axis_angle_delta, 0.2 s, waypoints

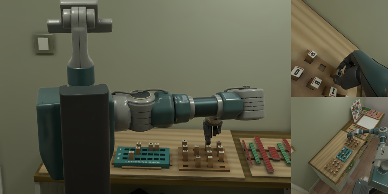R 494 -518 51, 1 0 -100, 98 -20 1, 6, tips 15 31 125, 16 60 126, 6 43 74, -10 41 65, -21 39 59. Base. Camera -1240 45 830, 94 -17 -31, -17 -98 0

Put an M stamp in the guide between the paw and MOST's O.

position: 0.0 0.0 0.0; gripper: 0.0; thumb: 0.2 1.5 -0.5; index: 0.2 -1.4 -0.5; middle: 0.0 0.0 -0.3; ring: 0.0 0.0 -0.2; little: 0.0 0.0 -0.2
base: 0.0 0.0 0.0
